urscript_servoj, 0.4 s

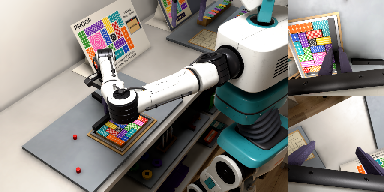R joints 104 20 -84 80 101 -103 76, 498 -82 263, 1 1 -100, 26 97 1, 128. L joints 61 84 -66 110 85 -86 -47, 376 435 73, 0 0 -100, 96 28 0, 17. Torso joints 370. Base. Camera -518 945 992, 61 -47 -63, -61 -79 0
servoj([1.8149, 0.3540, -1.4576, 1.3907, 1.7566, -1.7922, 1.3342]) # right
rq_move(0) # right
servoj([1.0567, 1.4637, -1.1596, 1.9258, 1.4830, -1.4950, -0.8274]) # left
rq_move(221) # left
set_torso([0.370])
set_base([0.000, 0.000, 0.0000])

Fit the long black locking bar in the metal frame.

servoj([1.0314, 1.4593, -1.1748, 1.9200, 1.4643, -1.4580, -0.8258]) # left
rq_move(240) # left
set_base([0.000, 0.000, 0.0001])
